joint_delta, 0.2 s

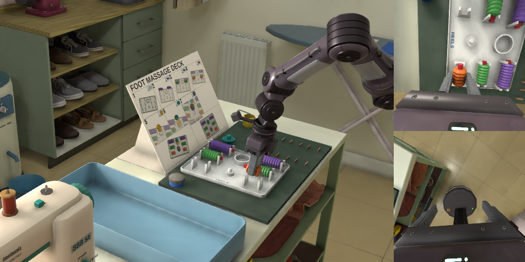R joints 145 3 -134 120 -32 32 -159, 375 -21 136, 0 0 -100, 0 -100 0, 110. L joints 41 144 -83 128 -42 9 -40, 140 555 80, 7 10 -99, 83 -56 0, 30. Torso joints 748. Base. Camera -1269 884 897, 89 -10 -44, -9 -100 5

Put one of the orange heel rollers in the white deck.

L500497496499502497501492 B500500500
